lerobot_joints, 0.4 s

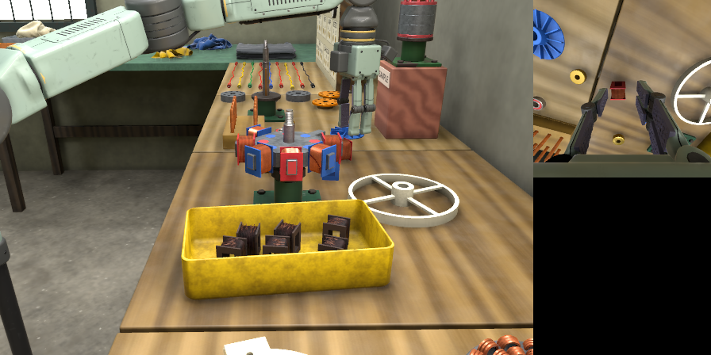R joints -64 105 92 58 75 97 -25, 763 359 79, 0 -1 -100, 49 -87 1, 46. Torso joints 561. Base. Camera 708 -534 328, -12 92 -38, 99 12 -1
{"j1.pos": -63.7, "j2.pos": 105.5, "j3.pos": 91.6, "j4.pos": 58.0, "j5.pos": 75.5, "j6.pos": 97.0, "j7.pos": -24.6, "grip.pos": 38, "t1.pos": 560.5, "forward.pos": 0.0, "left.pos": 0.0, "turn_left.pos": 0.0}

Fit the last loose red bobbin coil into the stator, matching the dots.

{"j1.pos": -63.3, "j2.pos": 105.0, "j3.pos": 92.1, "j4.pos": 56.3, "j5.pos": 76.2, "j6.pos": 96.6, "j7.pos": -24.0, "grip.pos": 38, "t1.pos": 560.5, "forward.pos": 0.0, "left.pos": 0.0, "turn_left.pos": 0.0}
